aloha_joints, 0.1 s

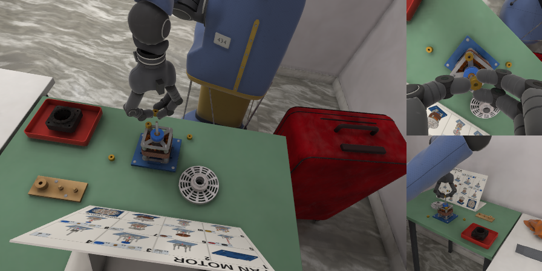R joints 140 34 -117 123 -70 36 38, 598 -133 170, -1 1 -100, -74 67 1, 4, tips 0 -16 157, 15 12 160, -15 9 159. Torso joints 442. Base. Camera 1002 61 688, -60 -7 -80, -29 95 13
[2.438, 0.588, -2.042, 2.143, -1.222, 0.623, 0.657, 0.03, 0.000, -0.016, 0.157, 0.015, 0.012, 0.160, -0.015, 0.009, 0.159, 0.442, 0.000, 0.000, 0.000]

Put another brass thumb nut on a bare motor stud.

[2.413, 0.527, -2.037, 2.072, -1.212, 0.625, 0.652, 0.00, 0.000, -0.010, 0.154, 0.015, 0.005, 0.157, -0.015, 0.005, 0.157, 0.443, 0.000, 0.000, 0.000]
